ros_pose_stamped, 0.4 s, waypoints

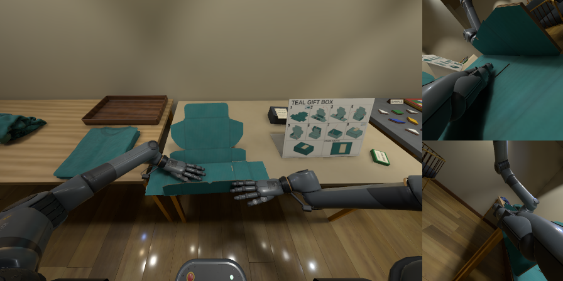R 375 -173 779, -1 44 -90, -1 90 44, 27, tips 58 103 74, 33 141 99, 6 152 102, -22 147 94. L 495 127 736, -4 -33 -94, 15 93 -34, 29, tips 58 -103 74, 33 -143 96, 6 -154 100, -22 -144 97. Base. Head 0 45. Camera 131 0 1381, 71 0 -71, 0 -100 0
right_pose: {position: {x: 0.3750, y: -0.1732, z: 0.7786}, orientation: {x: 0.007, y: -0.975, z: -0.224, w: 0.002}}
right_gripper: {position: 0.0268}
right_thumb: {thumb_x: 0.0578, thumb_y: 0.1032, thumb_z: 0.0737}
right_index: {index_x: 0.0330, index_y: 0.1405, index_z: 0.0995}
right_middle: {middle_x: 0.0056, middle_y: 0.1524, middle_z: 0.1015}
right_ring: {ring_x: -0.0222, ring_y: 0.1471, ring_z: 0.0938}
left_pose: {position: {x: 0.4954, y: 0.1268, z: 0.7361}, orientation: {x: -0.079, y: -0.982, z: 0.170, w: 0.009}}
left_gripper: {position: 0.0288}
left_thumb: {thumb_x: 0.0581, thumb_y: -0.1034, thumb_z: 0.0738}
left_index: {index_x: 0.0334, index_y: -0.1434, index_z: 0.0960}
left_middle: {middle_x: 0.0056, middle_y: -0.1539, middle_z: 0.1000}
left_ring: {ring_x: -0.0219, ring_y: -0.1443, ring_z: 0.0969}
base: {forward: 0.0000, left: 0.0000, turn_left: 0.000}
head: {pan: -0.001, tilt: 0.786}

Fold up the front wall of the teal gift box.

right_pose: {position: {x: 0.3577, y: -0.1561, z: 0.8079}, orientation: {x: -0.035, y: -0.972, z: -0.234, w: 0.001}}
right_gripper: {position: 0.0272}
right_index: {index_x: 0.0333, index_y: 0.1432, index_z: 0.0955}
right_middle: {middle_x: 0.0056, middle_y: 0.1530, middle_z: 0.1014}
right_ring: {ring_x: -0.0222, ring_y: 0.1457, ring_z: 0.0954}
left_pose: {position: {x: 0.4921, y: 0.1304, z: 0.7257}, orientation: {x: -0.084, y: -0.986, z: 0.145, w: 0.011}}
left_gripper: {position: 0.0134}
left_thumb: {thumb_x: 0.0576, thumb_y: -0.1038, thumb_z: 0.0735}
left_index: {index_x: 0.0324, index_y: -0.1390, index_z: 0.1011}
left_middle: {middle_x: 0.0056, middle_y: -0.1410, middle_z: 0.1129}
left_ring: {ring_x: -0.0210, ring_y: -0.1392, ring_z: 0.1023}
